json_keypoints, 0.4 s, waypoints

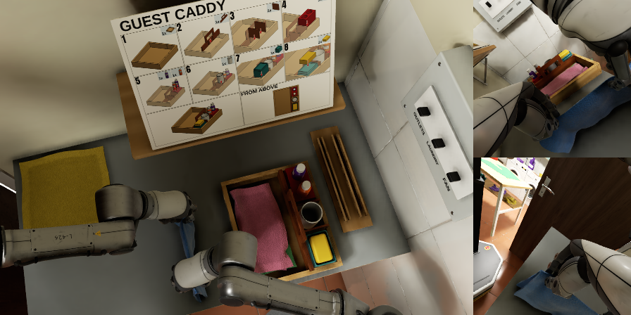R 478 28 973, -1 3 -100, -36 93 4, 0, tips 18 46 132, 25 62 136, 7 61 135, -11 56 131. L 632 86 973, 1 -2 -100, -36 93 -2, 0, tips 18 -47 131, 26 -64 136, 6 -63 135, -11 -58 132. Base. Camera 415 -77 2083, 34 3 -94, 11 -99 1
{"right": {"points": [479.8, 24.1, 1093.0, 481.8, 18.7, 972.7, 474.6, 37.4, 973.5], "thumb": [17.9, 45.8, 132.5], "index": [24.9, 62.0, 135.8], "middle": [6.5, 61.0, 135.1], "ring": [-11.0, 55.8, 131.1]}, "left": {"points": [631.8, 88.5, 1092.6, 628.8, 95.9, 972.4, 636.0, 77.1, 972.8], "thumb": [18.3, -47.3, 131.4], "index": [26.2, -64.5, 135.5], "middle": [6.4, -63.0, 135.2], "ring": [-11.1, -57.7, 131.5]}, "base": [0.0, 0.0, 0.000]}

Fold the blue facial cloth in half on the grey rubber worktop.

{"right": {"points": [471.4, 44.4, 1073.6, 473.6, 39.0, 953.3, 466.4, 57.7, 954.0], "thumb": [19.9, 68.5, 122.1], "index": [21.8, 43.2, 127.8], "middle": [6.2, 53.1, 131.6], "ring": [-11.0, 55.3, 130.9]}, "left": {"points": [624.3, 108.4, 1073.2, 621.7, 115.7, 953.1, 628.8, 97.0, 953.4], "thumb": [19.8, -66.8, 121.8], "index": [22.4, -47.5, 128.8], "middle": [6.1, -54.7, 131.3], "ring": [-11.1, -58.0, 131.5]}}
